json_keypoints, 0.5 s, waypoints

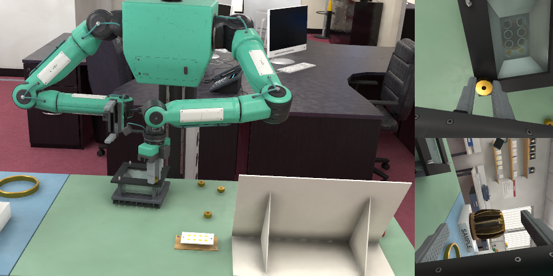R 319 -167 180, 100 0 0, 0 0 100, 110. L 544 48 102, 0 -1 -100, -94 34 0, 24. Base. Camera 2004 375 805, -93 -11 -35, -13 99 4
{"right": {"points": [198.8, -167.6, 179.9, 318.8, -167.6, 114.9, 318.8, -167.2, 244.9]}, "left": {"points": [544.6, 48.8, 222.4, 523.9, 55.5, 102.4, 565.0, 40.7, 102.4]}, "base": [0.0, 0.0, 0.000]}

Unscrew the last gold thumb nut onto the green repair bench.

{"right": {"points": [198.8, -167.6, 179.9, 318.7, -167.7, 114.8, 318.8, -167.2, 244.8]}, "left": {"points": [545.2, 47.9, 222.3, 526.0, 70.2, 102.3, 563.1, 24.7, 102.3]}, "base": [-0.1, 0.0, 0.000]}
